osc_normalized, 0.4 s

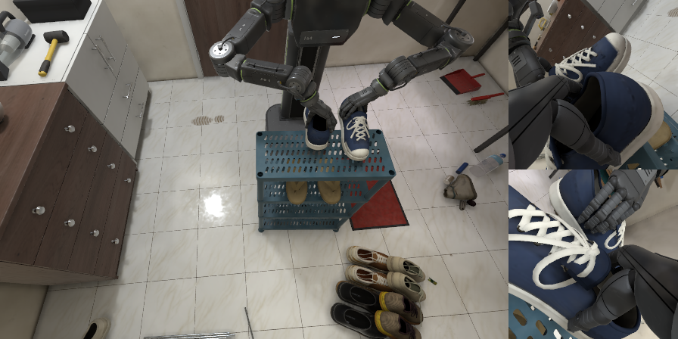R 519 -62 868, 27 -4 -96, 14 99 0, 74, tips 13 -3 105, 18 85 106, 2 82 105, -11 83 103, -23 79 90. L 464 76 868, 17 0 -99, 2 100 0, 73, tips 14 7 104, 18 -79 105, 3 -79 105, -10 -78 102, -23 -74 92. Base. Camera 1080 -293 1559, -49 -1 -87, 2 100 -3

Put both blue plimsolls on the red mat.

[-0.005, 0.009, 0.005, 0.000, 0.000, 0.000, -0.46, 0.000, 0.000, 0.000, 0.000, 0.000, 0.000, 0.000, 0.000, 0.000, 0.000, 0.000, 0.000, 0.000, 0.000, 0.000, -0.009, 0.007, 0.002, 0.003, -0.013, 0.001, -0.42, -0.006, 0.000, 0.000, 0.000, 0.000, 0.000, 0.000, 0.000, 0.000, 0.000, 0.000, 0.000, 0.000, 0.000, 0.000, -0.563, 0.297, 0.079]
